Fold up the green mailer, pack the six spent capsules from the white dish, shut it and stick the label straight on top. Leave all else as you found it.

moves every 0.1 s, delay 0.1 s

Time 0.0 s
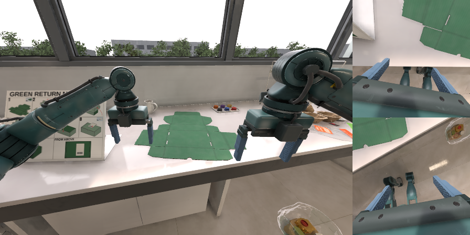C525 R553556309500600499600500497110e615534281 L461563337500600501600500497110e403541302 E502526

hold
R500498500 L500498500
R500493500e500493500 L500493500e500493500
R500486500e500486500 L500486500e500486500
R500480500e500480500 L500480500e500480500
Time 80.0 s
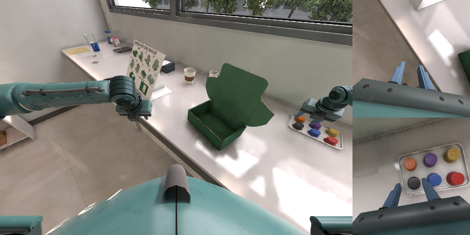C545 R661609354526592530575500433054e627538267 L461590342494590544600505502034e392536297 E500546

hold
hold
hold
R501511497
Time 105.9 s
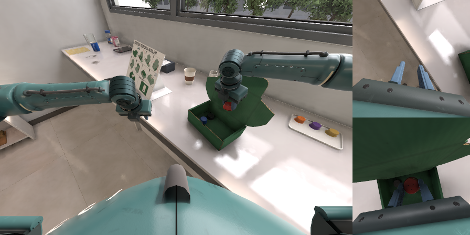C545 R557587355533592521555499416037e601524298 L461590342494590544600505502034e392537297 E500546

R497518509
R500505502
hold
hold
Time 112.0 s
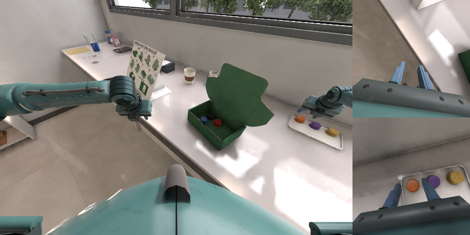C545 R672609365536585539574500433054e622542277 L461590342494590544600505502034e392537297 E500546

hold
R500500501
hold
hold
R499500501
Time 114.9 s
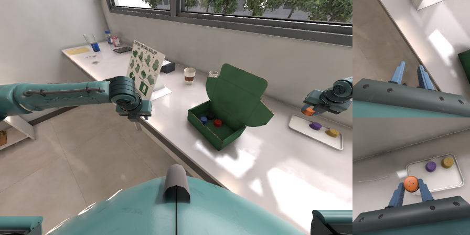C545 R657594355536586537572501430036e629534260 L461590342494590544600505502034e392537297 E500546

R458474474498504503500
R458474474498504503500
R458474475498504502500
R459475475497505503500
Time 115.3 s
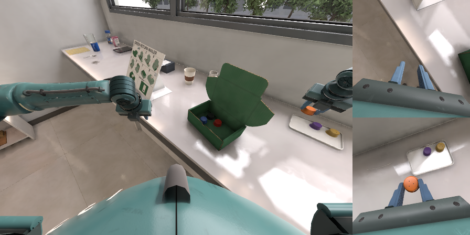C545 R639582344535588533567501426036e632533251 L461590342494590544600505502034e392537297 E500546

R457475474497505503500
R457476474497504503500
R456480474497504502500
R453484473497504502500
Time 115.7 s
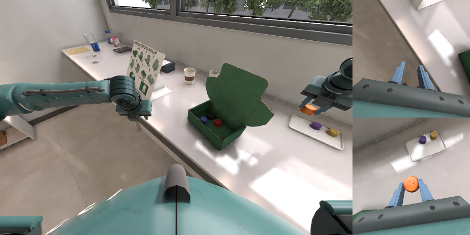C545 R622572333534590528562501422036e632533249 L461590342494590544600505502034e392537297 E500546

R451490473497504503500
R451494474498504503500e497490511
R450497475498504502500e495486517
R449500477498503502500
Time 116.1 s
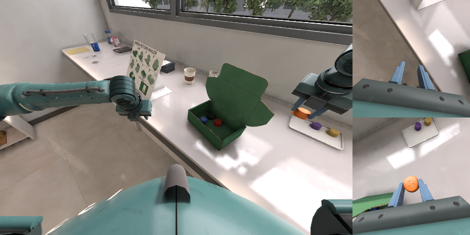C545 R602567322533591524558501418036e631530252 L461590342494590544600505502034e392537297 E500546

R448505485
R448509496
R450512511
R454515524
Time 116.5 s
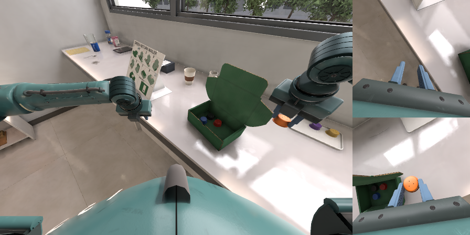C545 R580568316533592522555500417036e627524265 L461590342494590544600505502034e392537297 E500546

R461517534e468490547
R465518539500500500500
R467518540
R466519541
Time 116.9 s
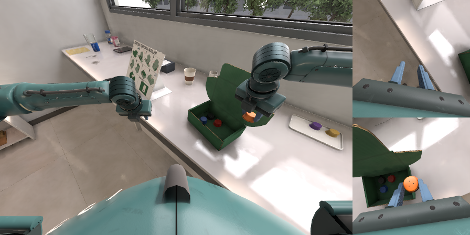C545 R563575329533592521555500416036e614520285 L461590342494590544600505502034e392537297 E500546

R467520541
R469523539
R475531532e469511523
R482537523
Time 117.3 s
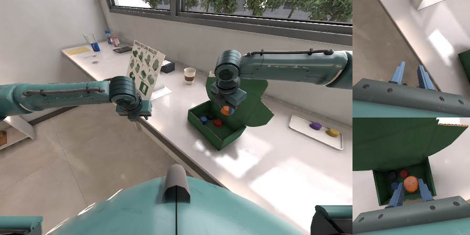C545 R549583345533592521555499416036e599523300 L461590342494590544600505502034e392537297 E500546

R491526512
hold
hold
R501501500
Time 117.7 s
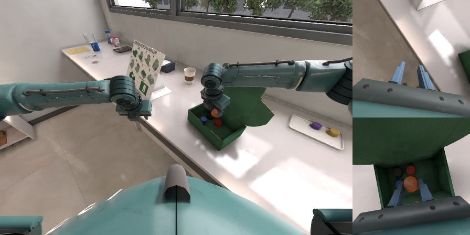C545 R544593351533592522555500417036e592527304 L461590342494590544600505502034e392537297 E500546

R500505501
R500523501
R500543501
R501550501
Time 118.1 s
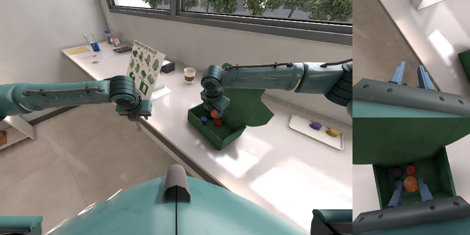C545 R544597351532592522555500417036e592529305 L461590342494590544600505502034e392537297 E500546

R500545501e494519504
R500535500
R500526500
R500514500
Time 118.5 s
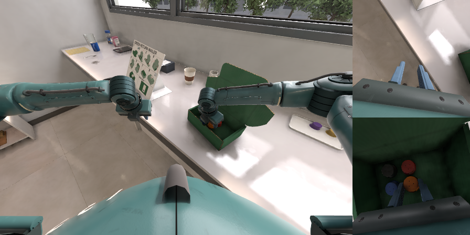C545 R544616351533592521555500417036e589538306 L461590342494590544600505502034e392537297 E500546

R500505500500500500512
hold
hold
hold
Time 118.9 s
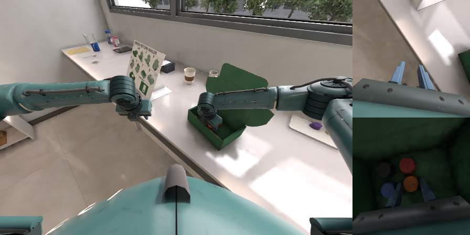C545 R544620351533592521555500417048e589540307 L461590342494590544600505502034e392537297 E500546

R500495500
R500476500
R500455499
R501444498e508469495
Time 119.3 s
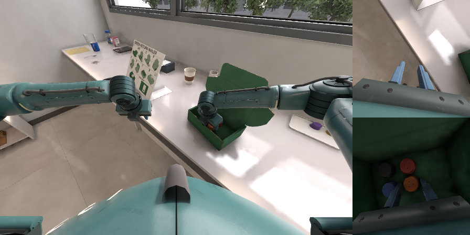C545 R544616351532592522555500417048e590538306 L461590342494590544600505502034e392537297 E500546

R503443496
R508446489
R516451480500500500506
R524461471
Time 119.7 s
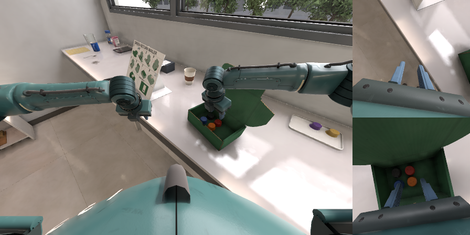C545 R546592349532592522555500417048e595526303 L461590342494590544600505502034e392537297 E500546

R529470464
R532477460
R534481458e535493463
R535482457
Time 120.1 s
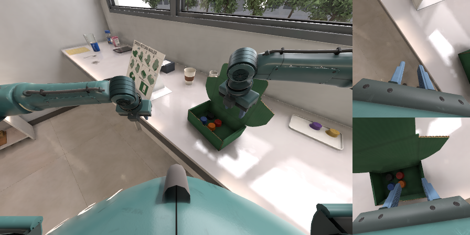C545 R557578335532592523556501417054e609521291 L461590342495590544600505502034e392537297 E500546

R537482459
R542484466
R547486475
R552490490
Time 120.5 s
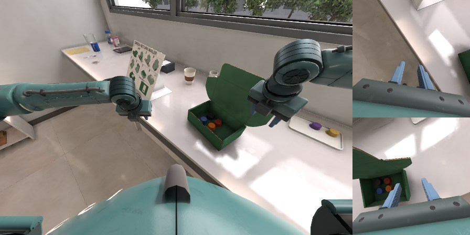C545 R573570319532592523556501417054e623522272 L461590342495590544600505502034e392537297 E500546

R554494505
R554498518500499499500
R552501524501498498500
R553505525501498497500
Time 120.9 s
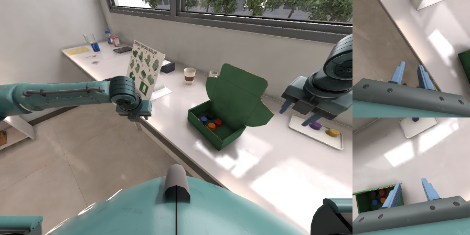C545 R596567319532592523556501417054e631529254 L461590342494590544600505502034e392537297 E500546

R553508525501498497500
R553513523502498498500
R551516521502498498500
R552520519502498498500
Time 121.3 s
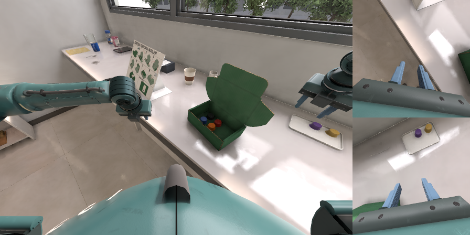C545 R618570330534591525559500419054e632533249 L461590342494590544600505502034e392537297 E500546

R551523519502497497500
R550524518502497497500
R550524517502498498500
R551525517502498498500
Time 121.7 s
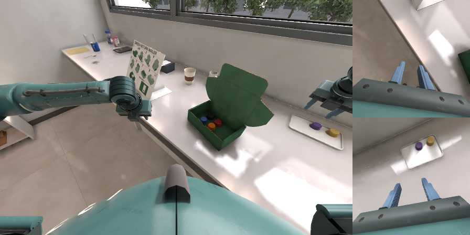C545 R639579337536589528562500421054e632535247 L461590342494590544600505502034e392537297 E500546

R550525517502498497500
R550525518502498497500
R550525518502498498500
R548526518502497498500
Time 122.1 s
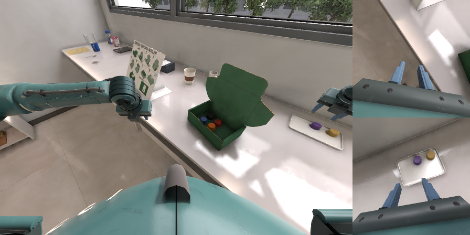C545 R661589344537588531564500423054e632535252 L461590342494590544600505502034e392537297 E500546

R546529517502497497500
R539537517502498497500e487505537
R529541515502498497500e484511538
R518526511
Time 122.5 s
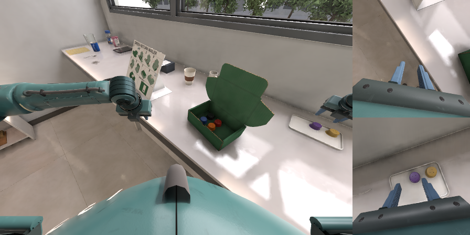C545 R679603351538586534567500425054e628538265 L461590342494590544600505502034e392537297 E500546

hold
hold
hold
R501512500
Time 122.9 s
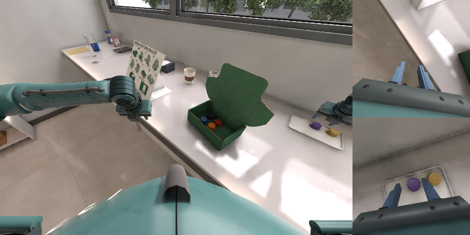C545 R684609353539585535568500426054e625541272 L461590342494590544600505502034e392537297 E500546

R502522499
R501524499
R500519500
R500511500
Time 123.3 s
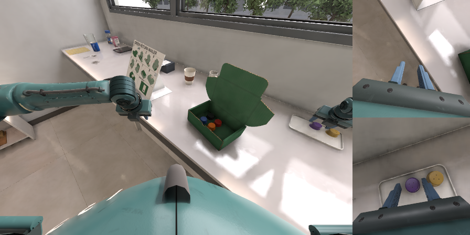C545 R684616353539585535567500426054e623544274 L461590342494590544600505502034e392537297 E500546

R500505500
hold
R500500500500500500474
hold
